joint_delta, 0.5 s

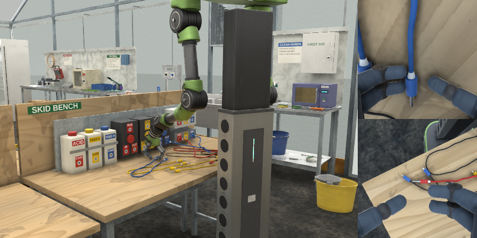R joints 9 -21 123 -43 -104 -114, 263 -329 204, -26 0 -97, 0 100 0, 27, tips 0 -23 130, 12 22 130, -12 22 130. L joints 4 -17 87 -29 -40 -120, 372 257 3, 5 -13 -99, 71 70 -6, 27, tips 0 22 129, 12 -22 131, -12 -22 131. Torso joints 830. Base. Camera -1368 1049 546, 87 -47 -16, -48 -88 0

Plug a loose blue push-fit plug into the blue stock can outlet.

R500500500500500500499t500500499i500500500m500500500 L491501488478504529488t500494501i500508500m500508500 B500500500
